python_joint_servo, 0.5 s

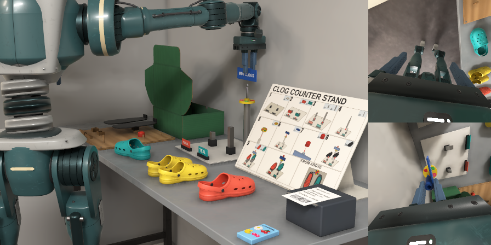R joints 106 73 -106 49 -85 91 -53, 420 -664 1095, 1 0 -100, -47 88 0, 21. L joints 107 24 -100 132 -81 78 -75, 272 51 1077, 0 0 -100, 0 -100 0, 110. Torso joints 493. Base. Camera -1431 -455 1294, 98 1 -21, 1 -100 -1
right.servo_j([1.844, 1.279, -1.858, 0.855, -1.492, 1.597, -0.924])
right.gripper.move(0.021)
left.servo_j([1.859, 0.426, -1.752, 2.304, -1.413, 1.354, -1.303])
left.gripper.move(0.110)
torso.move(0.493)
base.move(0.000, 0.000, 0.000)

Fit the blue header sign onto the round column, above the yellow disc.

right.servo_j([1.783, 1.264, -1.860, 0.854, -1.462, 1.539, -0.911])
right.gripper.move(0.000)
